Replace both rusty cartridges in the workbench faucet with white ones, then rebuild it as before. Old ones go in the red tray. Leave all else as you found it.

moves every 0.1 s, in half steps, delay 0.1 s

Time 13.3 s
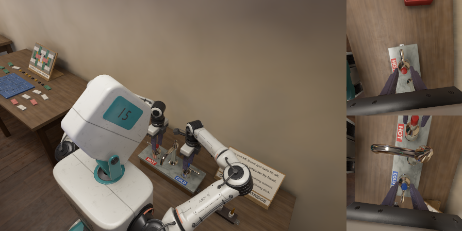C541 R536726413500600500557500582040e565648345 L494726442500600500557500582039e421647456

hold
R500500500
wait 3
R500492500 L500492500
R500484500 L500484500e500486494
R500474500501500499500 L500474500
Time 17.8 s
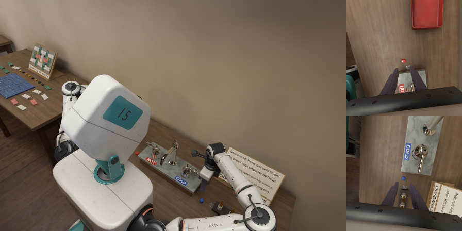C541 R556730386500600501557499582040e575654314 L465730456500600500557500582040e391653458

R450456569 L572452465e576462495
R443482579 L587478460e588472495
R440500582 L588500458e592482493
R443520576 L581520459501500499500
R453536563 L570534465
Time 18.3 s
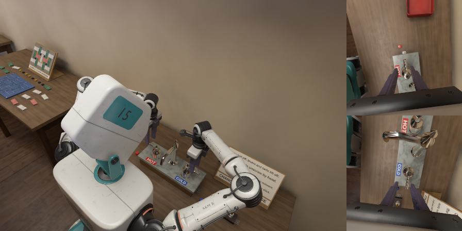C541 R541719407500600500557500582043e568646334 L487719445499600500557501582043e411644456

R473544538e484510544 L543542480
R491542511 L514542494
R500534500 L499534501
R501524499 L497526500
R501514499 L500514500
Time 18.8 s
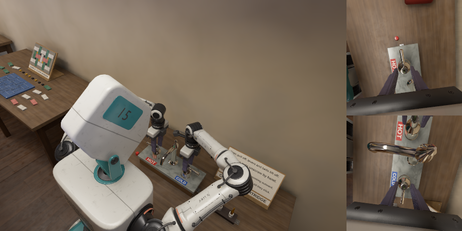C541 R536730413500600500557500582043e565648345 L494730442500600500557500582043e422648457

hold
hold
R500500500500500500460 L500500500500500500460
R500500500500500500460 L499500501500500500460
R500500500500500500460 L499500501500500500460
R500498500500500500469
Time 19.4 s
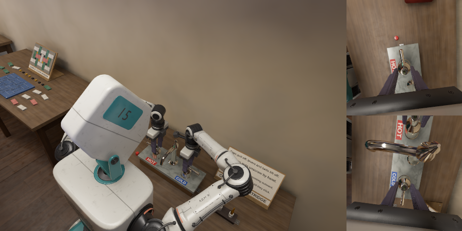C541 R536731413500600500557500582041e565649345 L494731442500600501557500582043e422649457

hold
L500500500500500500474
R500500500
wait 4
R500484500 L500484500
R500470500 L500468500e496482493
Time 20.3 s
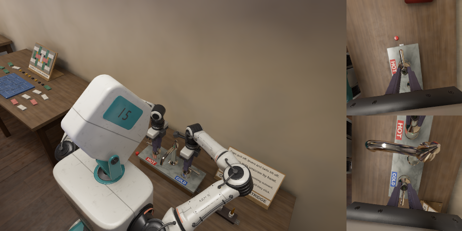C541 R536731413500600500557500582023e565649345 L494731442500600501557500582023e422649457

R500458500 L500458500e496478490
R501454496 L496456499e490482493
R510456470 L472458500e469484497
R520462441 L443462502e442486501
R529474421 L424472502e424494502
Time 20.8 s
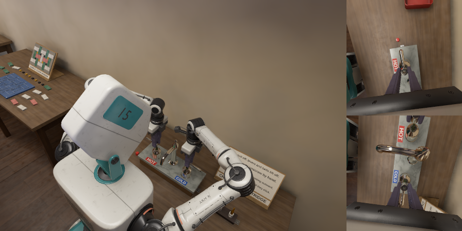C541 R537720411500600500557500582023e565645341 L492720442500600501557500582023e418644455

R532488410499500499500 L412488502e415504502
R533498405 L409500502e412514502
R533502405 L408506504e412520499
R534510407 L414522504e418528497
R533524411 L424542502e429536497
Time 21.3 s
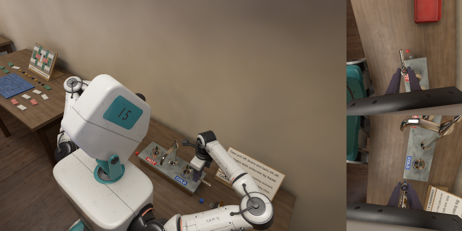C541 R546717386500600501557499582023e572646316 L468717443501600501557499582023e394646456

R527550428 L445564504e450540501
R519574448 L466580503e475538506
R511590469 L483588500e496534510
R504596487 L496590499e510530513
R501598496 L500590500e517528514
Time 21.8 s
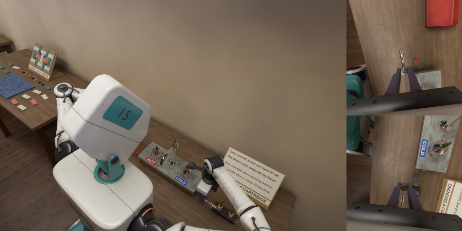C541 R552730370500600500557499582023e575658298 L455733444500600500557500582023e382656457

R500598500 L500590500e520528514
R500590500 L500580500e514536514
R500576500e508534517 L500566500e508544511
R500556500e507536507 L500546500e506534509
R500536500 L500530500
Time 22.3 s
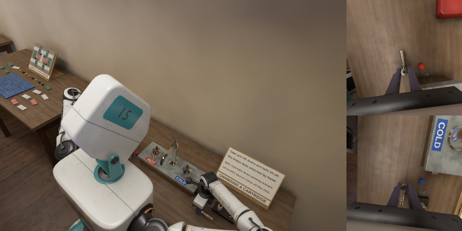C541 R552758369500600500557500582023e578667303 L455759443500600500557500582023e386666461

R501516501 L500514500
hold
hold
R500500500500500500519 L500500500499500501519
hold
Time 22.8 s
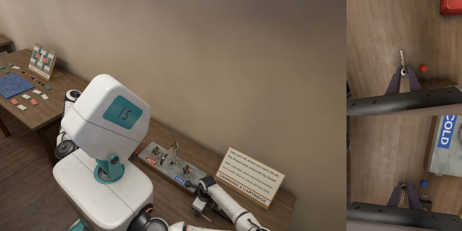C541 R552763369501600500557500582023e579670304 L455763443500600501557500582023e387668461

hold
hold
hold
hold
R500496500 L500496500
R500474500 L500478500
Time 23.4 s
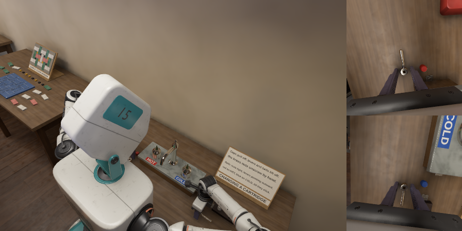C541 R552763369501600500557500582042e579670304 L455763443499600500557500582042e388668461

R500446500 L500454500
R499420499 L500430500
R499404499 L500414500
R500398500 L500406500500500500500e483464486
R499398504e490462493 L501406501e486462486
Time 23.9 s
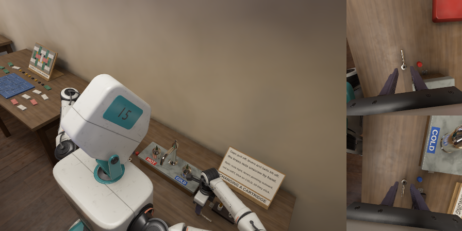C541 R552746369501600501557499582042e577665299 L455748443500600500557500582042e384664459

R494402517e491456514 L508408500e497464489
R487410535499500501530e491452537 L518412499500500500530e514462492
R478432561 L544424499e541458499
R471456582 L566440499e568456503
R468480593 L582464498
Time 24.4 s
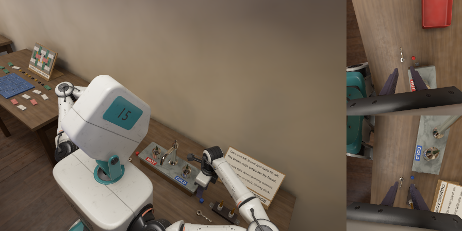C541 R549721376500600500557500582048e575653306 L460723443500600501557499582048e386653457

R467496597 L591486498
R465502599 L595498496
R465506596 L595506496e592488496
R470522589 L585522498
R474538576 L572538499
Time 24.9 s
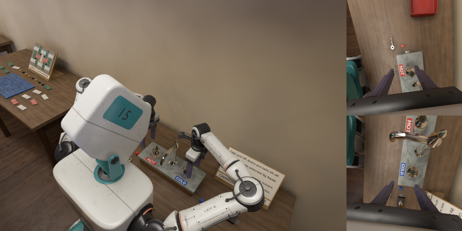C541 R539719403500600499557501582072e569647334 L484719442499600500557500582072e412646457

R486552545 L542552500
R497562514 L513560501
R501564501e506520506 L500562500e506522509
R501560499 L499558499e504520507
R500548500 L497548500e503516506
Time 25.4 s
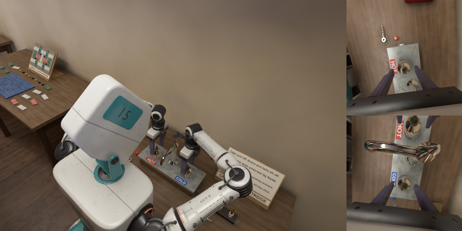C541 R536733413500600500557500582072e566653346 L494733442500600500557500582072e423652458

R500534500 L499534501
R500518500 L500518500
hold
hold
R501498499500500500460 L500498500500500500460
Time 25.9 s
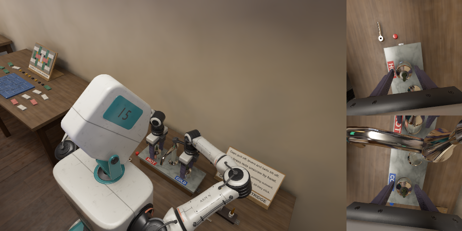C541 R536741413500600500557500582072e567656347 L494741442500600501557500582072e424654459

R500498500500500500460 L500498500500500500460
R500500500500500500460 L500500500500500500460
R500500500500500500460
R500500500500500500460 L500500500500500500460
R500500500500500500490 L500500500500500500490
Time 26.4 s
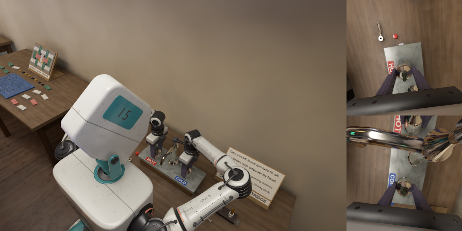C541 R536741413500600500557500582052e567656347 L494741442500600501557500582052e424654459

R500500500500500500490 L500500500500500500490
R500500500500500500490 L500500500500500500490
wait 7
R500478500 L500478500
R500456500 L500454500
R500434500 L500434500
R499422499 L500424500
R500418500 L500418500e492464486
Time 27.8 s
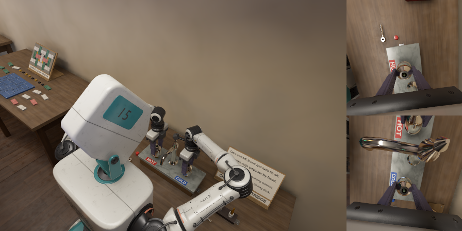C541 R536732413500600500557500582052e567652346 L494732442500600501557499582052e422651458

R497422494 L496420496e490464484
R485436467 L480436472e485468487
R474454436 L462454445e475470489
R467474418 L451474425e470476490
R462492411 L445492419e473482493
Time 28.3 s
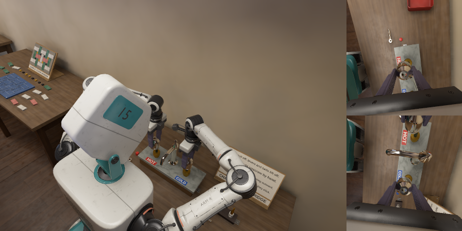C541 R533713406500600501557499582052e566644338 L490713436500600501557499582052e417642455

R460508411 L447512420e480486494
R462524414 L451526425e487492496
R469552429 L458552438e500504503
R478574449 L469574455e514514509
R487590473 L485590476e524524513
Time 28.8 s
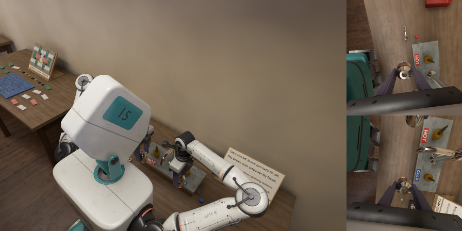C541 R523718383501600501557499582052e570643325 L476718415500600501557499582052e413639453

R496598490 L494596491e531534514
R500600497 L499598499e532540516
R499596499 L500596500e535542513
R500588500 L500588500e534540512
R500576500 L500574500e527534510
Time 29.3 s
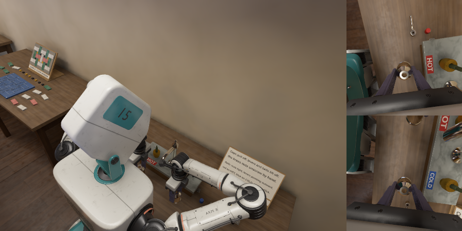C541 R521745379500600500557500582052e573654330 L474745412500600500557500582052e422649457

R500556500 L500554500e518526507
R500534500 L500534500500500500500
R500516500 L500516500
hold
hold
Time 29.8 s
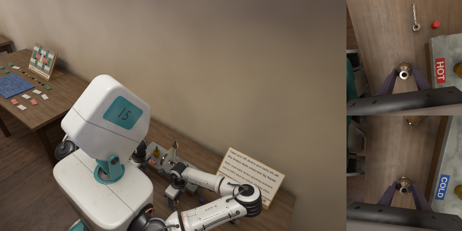C541 R521758379500600500557500582052e574661335 L474758412500600500557500582052e427655458

R500502500500500500520 L500502500500500500520
hold
hold
hold
hold
hold
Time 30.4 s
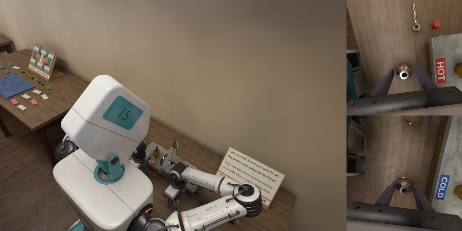C541 R521758379500600500557500582058e574661335 L474759412500600501557500582072e427656458

R500484500 L500484500
R500458500e496470487 L500458500
R500436500500504500500 L500436500500506500500
R500424500500514500500 L500426500500514500500
R501424499500524500500 L500426500499522501500
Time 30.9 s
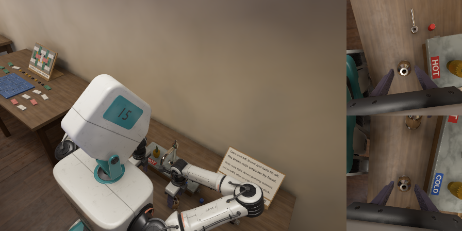C541 R521750379500600500558500581072e573656332 L474750412500600501558499581072e424651458

R500430500499530499500 L500430500499530501500
R500434500499534499500 L500434500500534500500e476474490
R500434500500536500500 L500436500500536500500e479474490
R501438504500536500500 L503438503500536500500
R504446510499536501500 L506446509500534500500
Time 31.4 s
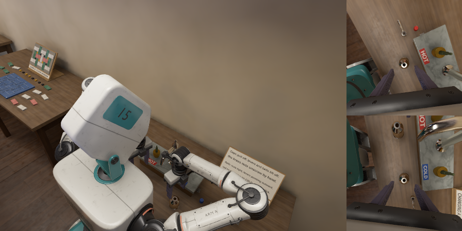C541 R521730379500600500579499561072e571646325 L474731412500600500579500561072e416644456

R508458520499534501486e486474497 L510456518500534500486
R513466530500534500500 L517466526501536501500
R517476540499536499500 L522476534501536501500
R522488548500536500500 L529488544500534500500
R524496555500534500500 L534496551500534500500e507516507
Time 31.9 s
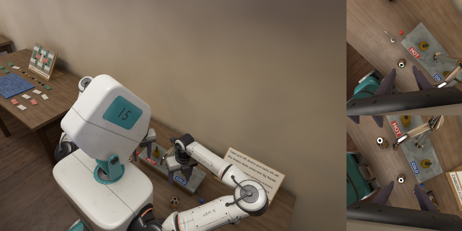C541 R524719386500600500595500531071e568640326 L478719417500600501595500531058e414644456

R525500560501534499500 L535498553500536500500e511514506
R527502561501534499500 L538500553500536500500e514516506
R527500561501534499500 L536502554501536499500e517518506
R527502558501536499500 L535504553501536499500e517518506
R524506555501536499500 L534506548501534499500e518516504
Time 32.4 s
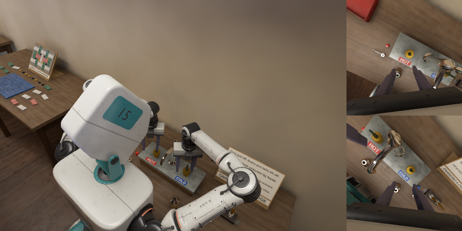C541 R531718402500600499600500498058e564640336 L487718432500600500600500498058e417649458

R520516545500534500500 L528514543501534499500e516518504
R514526534501534501500 L521526530500534500500
R510540521503526500500 L513540518500526500500
R504552510 L506552506501512499500
R500558500 L501558501
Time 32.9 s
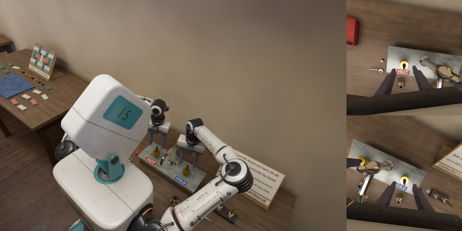C541 R536724413500600500594500467058e562642344 L494724442499600500595500468058e421655460

R500556500 L500558500
R500550500500500500500 L500550500e501516504
R500538500 L500538500
R499524499 L500522500
R500510500 L499510499
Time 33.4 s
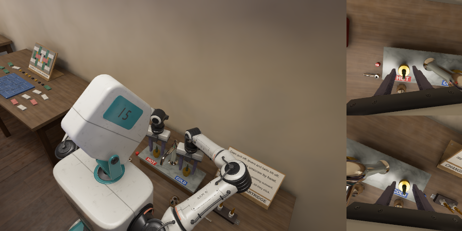C541 R536739413500600499594500466058e563648348 L494739442500600500594500467058e422661461

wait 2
R500500500500500500460 L500500500500500500460
R500500500500500500460 L500500500500500500460
R500500500500500500460 L500500500500500500460
hold
R500500500500500500460
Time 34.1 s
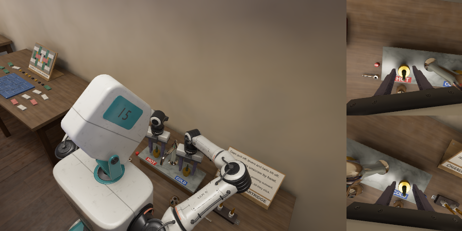C541 R536740413500600500594500466052e564649348 L494740442500600500594500467058e422662461

R500500500500500500490 L501498501500500500460
R500500500500500500490
R500500500500500500490
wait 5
R500498500500454500500e501502499 L501498501500456500500
R500498500500408500500 L501498501500410500500
R500498500500394500500 L501498501500392500500e501484496
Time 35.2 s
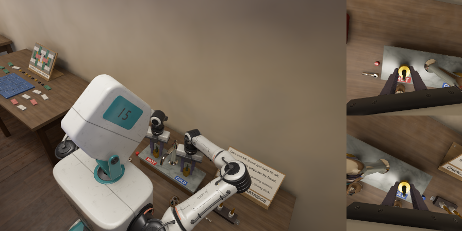C541 R536740413500600500598500480040e564649348 L494740442500600500598500479040e423661461

R500498500500394500500 L501496501500392500500
R500496500500394500500 L501496501500392500500
R500496500500394500500 L500496500500392500500e503482494
R500496500500392500500 L500496500500392500500
R500496500500392500500e504510499 L500494500501392501500
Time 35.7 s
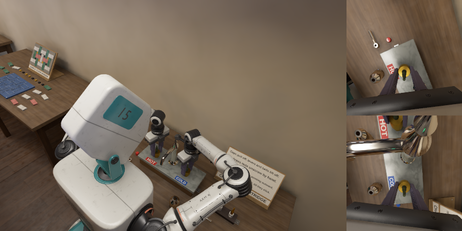C541 R536740413500600500569500573040e567654347 L494740442500600500569500573040e423658460

R500496500500392500500 L500494500501392501500
R500496500500394500500 L500494500500392500500e503478492
R500496500500394500500 L500494500500392500500
R500496500500392500500 L500494500500394500500
R500496500500392500500e503510500 L500494500500394500500e503478492
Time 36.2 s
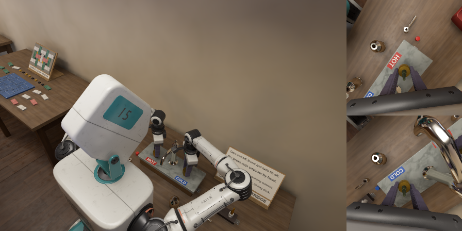C541 R536740413500600500483500599040e568659347 L494740442500600500483500599040e424653459

R500496500500394500500 L500494500500392500500
R500496500500394500500 L500494500501392501500
R499496501500392500500 L501494499501394501500e506474486
R499496501500392500500e500506503 L501494499500394500500
R499496501500400500500 L501494499500400500500
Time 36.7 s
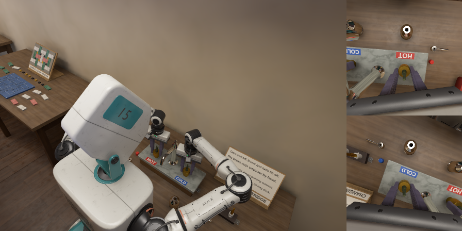C541 R536740413500600500404500527040e570663346 L494740442500600499404500527040e425648456

R499496501500438500500 L501494499500438500500
L501494499500478500500
hold
hold
R499496501501500501513 L501496499500502500513
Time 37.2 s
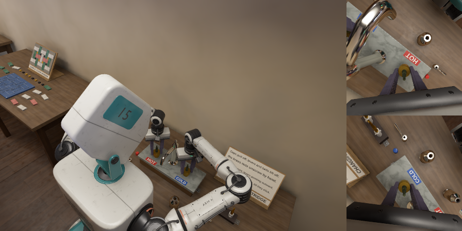C541 R536740413500600500402500480040e570664347 L494740442500600499402500479040e425645455

hold
hold
hold
hold
hold
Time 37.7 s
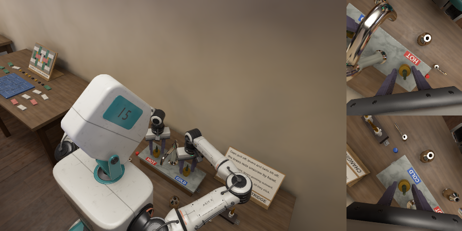C541 R536739413500600500402500479053e570663347 L495739442500600500402500479053e425645455

R501500499500508500500 L499500499500506500500
R501500499500546500500 L499500499500538500500
R500502500500588500500 L499502501500574500500e499514507
R500502500500606500500 L499502501500590500500
R500502500500608500500e493482504 L500502500500592500500
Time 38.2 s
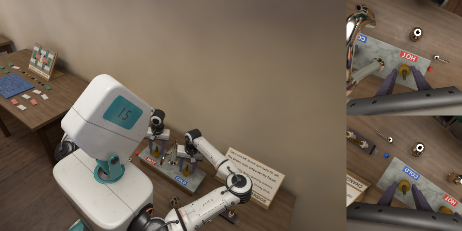C541 R536739413500600501403500524053e570663346 L494739442500600500401500517053e425646455

R499502499500608500500 L500502500500592500500
R499500499500608500500 L500502500500590500500e500514506
R500500500500608500500 L500502500500590500500
R500500500500608500500 L500502500500592500500
R500502500500608500500e493484501 L500500500500592500500e499514507
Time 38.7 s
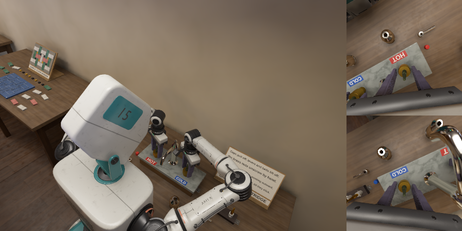C541 R536740413501600500471500596053e568659347 L494740442500600499450500587053e424652458

R500500500501610501500 L500500500501592499500
R500498500501610501500 L500500500501592499500
R500500500499608501500e491482503 L500500500500590500500e500510503
R499500501500608500500 L500500500500590500500
R500500500500608500500 L500498500500592500500
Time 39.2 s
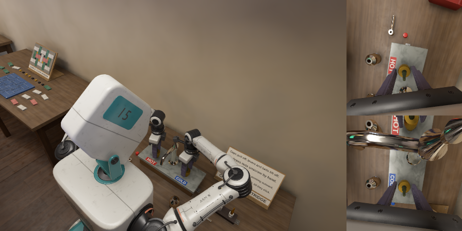C541 R536740413500600500560500580053e567655347 L494740442500600500526500596053e423656460

R500500500500608500500 L500500500501592501500e501514504
R500500500500608500500 L501500501500592500500
R500500500500608500500e487476501 L500500500500592500500e500506503
R500500500500608500500 L500500500500590500500
R500498500500610500500 L501500499500592500500
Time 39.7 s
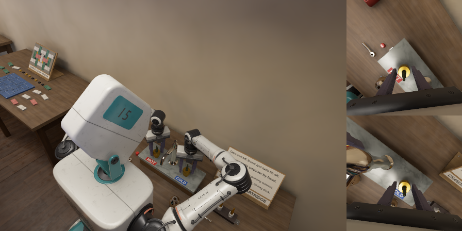C541 R536740413500600500599500488053e564649348 L494740442500600500591500541053e423659461

R500500500500610500500 L500500500500592500500e497510503
R500500500500608500500 L500500500500590500500
R500500500499608499500 L500500500500590500500
R500500500499608499500e479470507 L500500500500592500500e497508503
R500500500500608500500 L499500501500592500500
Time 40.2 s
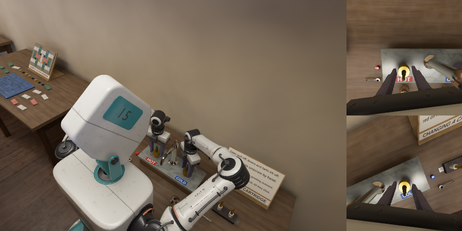C541 R536740413500600500540500408053e560644349 L494740442500600500590500456053e423663461

R500498500500608500500e494490500 L499500499500592500500
R500500500500608500500 L500500500499592499500
R500500500500608500500 L503500500499592499500e500502500
R500500500500602500500 L500502500500584500500
R500500500500562500500 L500500500500552500500
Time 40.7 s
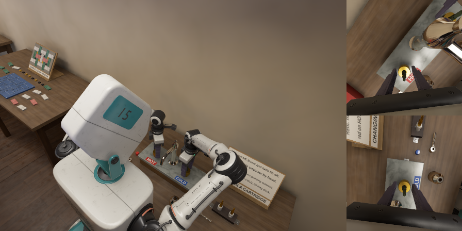C541 R536740413499600500434500425053e556638349 L494740442500600500515500401053e422664462

R500500500500520500500 L500500500500518500500
hold
R500500500500500500460 L500500500500500500460
R500500500500500500460 L500500500500500500460
R500500500500500500460 L500500500500498500460
R500500500500500500460
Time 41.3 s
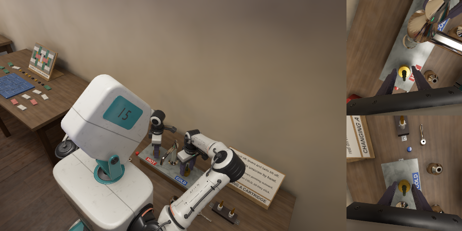C541 R536740413500600500421500439043e555636350 L494740442500600500500500400053e422665462

R500500500500500500490 L500500500500500500500
R500500500500500500490 L500500500500500500490
R500500500500492500490 L500500500500492500490
R500500500500454500500 L500498500500454500490
R500498500500412500500 L500498500500414500500
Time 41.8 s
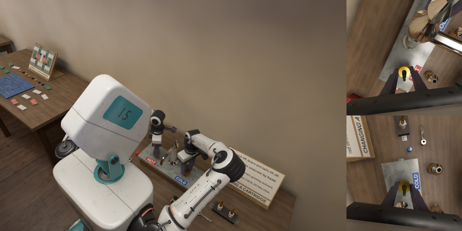C541 R536740413500600500421500438040e555637350 L494740442500600500501500400040e422665462

R500498500500394500500 L500498500500396500500e500486497
R500498500500392500500 L500498500500392500500
R500498500500392500500 L499496499500390500500
R500496500500392500500 L500496497500390500500e501484496
R501496501500392500500 L500496497500392500500
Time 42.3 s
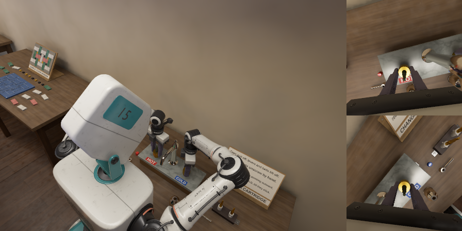C541 R536740413500600500506500400040e561644348 L494740442500600500583500444040e422663462

R501496501500392500500 L500496497500392500500e501484496
R501496501500390500500 L501496499500392500500
R501496501500390500500e508516500 L501496499500392500500e503482494
R501496501500392500500 L501496499500390500500
R500496503500392500500 L501496499500390500500
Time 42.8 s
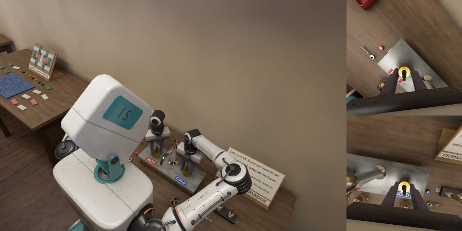C541 R536740413500600500589500455040e565650347 L494740442500600500591500542040e422659461

R500496503500392500500 L501496499500392500500e504482493
R500496503500392500500 L501496499500392500500
R500496503501390501500e506512497 L501496499500390500500e504480493
R499496501501390501500 L503496500500390500500
R499496501501392501500 L503496500500392500500
